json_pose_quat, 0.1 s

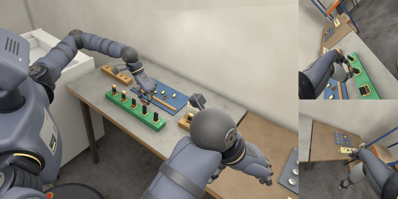R 579 -321 333, 0 0 -100, 100 0 0, 96, tips 15 -12 123, 21 106 124, 4 106 125, -13 107 122, -28 104 102. L 488 211 107, 0 0 -100, -60 80 0, 9, tips 15 -30 124, 15 -64 125, 7 -45 63, -10 -42 56, -22 -42 51. Base. Camera 313 -547 802, 19 73 -66, 97 -22 3
{"right": {"position": [0.579, -0.321, 0.333], "rotation": [0.000, -0.707, -0.707, 0.000], "gripper": 0.096, "thumb": [0.015, -0.012, 0.123], "index": [0.021, 0.106, 0.124], "middle": [0.004, 0.106, 0.125], "ring": [-0.013, 0.107, 0.122], "little": [-0.028, 0.104, 0.102]}, "left": {"position": [0.488, 0.211, 0.107], "rotation": [0.000, -0.316, 0.949, 0.000], "gripper": 0.009, "thumb": [0.015, -0.030, 0.124], "index": [0.015, -0.064, 0.125], "middle": [0.007, -0.045, 0.063], "ring": [-0.010, -0.042, 0.056], "little": [-0.022, -0.042, 0.051]}, "base": [0.000, 0.000, 0.000]}

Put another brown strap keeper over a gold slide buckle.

{"left": {"position": [0.488, 0.211, 0.098], "gripper": 0.000, "thumb": [0.016, -0.040, 0.121], "index": [0.017, -0.055, 0.123], "little": [-0.021, -0.042, 0.051]}}
